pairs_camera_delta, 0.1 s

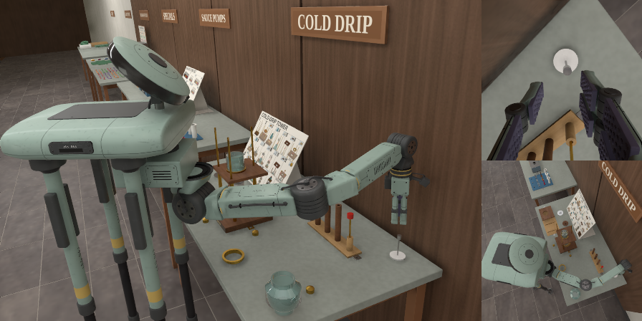R 522 180 1314, 11 93 36, -35 37 -86, 40. Base. Camera 854, -7 -92 -38

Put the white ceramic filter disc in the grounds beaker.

position x=+5 y=+26 z=+2 rotation rx=+0.8 ry=+0.3 rz=+2.1 | base forward=+0 left=+0 turn_left=+0.0
